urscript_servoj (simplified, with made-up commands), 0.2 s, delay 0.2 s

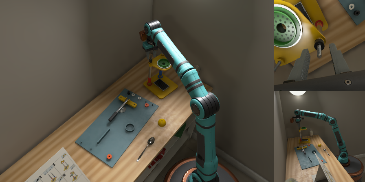R joints 1 15 65 0 101 3, 792 -7 297, -1 0 -100, 5 100 0, 38. Base. Camera -181 640 1347, 56 -31 -77, -49 -87 0
servoj([0.0106, 0.2624, 1.1279, 0.0040, 1.7545, 0.0437])
rq_move(168)
set_base([0.000, 0.000, 0.0000])

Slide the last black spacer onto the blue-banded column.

servoj([-0.0354, 0.2578, 1.0495, 0.0158, 1.8174, 0.0443])
set_base([0.000, 0.000, 0.0001])
